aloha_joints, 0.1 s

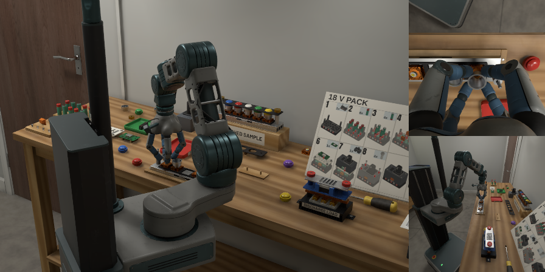R joints -13 -76 21 106 0 53 15, 226 416 66, 0 0 -100, 27 96 0, 28, tips 0 -23 157, 24 0 157, 0 24 157, -24 0 157. Torso joints 587. Base. Camera -407 -1153 875, 41 82 -40, 89 -45 0
[-0.224, -1.333, 0.368, 1.847, -0.002, 0.923, 0.264, 0.18, 0.000, -0.023, 0.157, 0.024, 0.000, 0.157, 0.000, 0.024, 0.157, -0.024, 0.000, 0.157, 0.587, 0.000, 0.000, 0.000]

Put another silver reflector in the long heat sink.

[-0.222, -1.334, 0.378, 1.853, -0.002, 0.906, 0.263, 0.09, 0.000, -0.016, 0.154, 0.011, 0.000, 0.151, 0.000, 0.010, 0.151, -0.010, 0.000, 0.151, 0.587, 0.000, 0.000, 0.000]
